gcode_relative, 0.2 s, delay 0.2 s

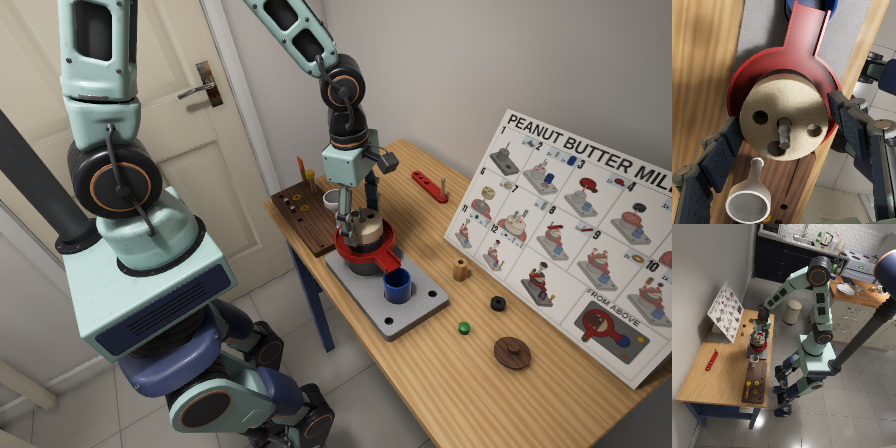R 361 -117 140, 0 0 -100, -92 -39 0, 87. Base. Camera 50 -575 640, 36 65 -67, 79 -59 -16

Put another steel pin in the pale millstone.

G91 G1 X0.0 Y0.5 Z10.3 A0.0 B0.0 C0.0 S86.9
